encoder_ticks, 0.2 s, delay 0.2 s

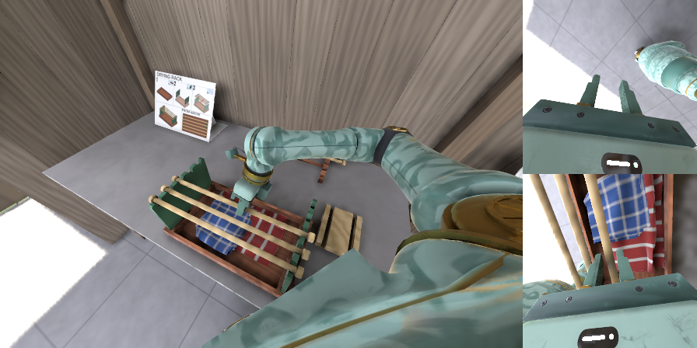R joints 66 47 -73 125 105 -95 67, 369 -114 182, 2 32 -95, 58 -78 -26, 24. L joints 111 96 -104 112 127 -114 28, 330 506 254, 0 1 -100, -42 -91 0, 36. Torso joints 396. Base. Head -28 48. Camera 117 -37 610, 59 -31 -74, -47 -88 0
2799,2577,1223,3465,3239,971,2812,24,3314,3141,865,3319,3492,746,2372,36,396,0,0,2048,1730,2593

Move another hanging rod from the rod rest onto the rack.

2819,2580,1225,3471,3264,961,2823,34,3314,3141,865,3319,3492,746,2372,36,396,0,0,2048,1731,2593
